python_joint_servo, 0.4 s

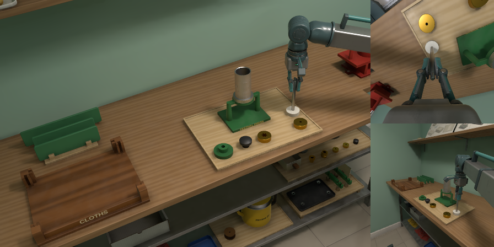R joints 34 101 122 128 0 -101 80, 628 -387 133, 0 0 -100, 91 -40 0, 11. Torso joints 613. Camera 1422 634 1035, -26 -73 -63, -91 41 -10
arm.servo_j([0.592, 1.766, 0.122, 0.128, 0.005, -1.766, 1.396])
arm.gripper.move(0.011)
torso.move(0.613)

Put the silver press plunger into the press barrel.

arm.servo_j([0.592, 1.855, 0.130, 0.136, 0.005, -1.856, 1.126])
arm.gripper.move(0.000)
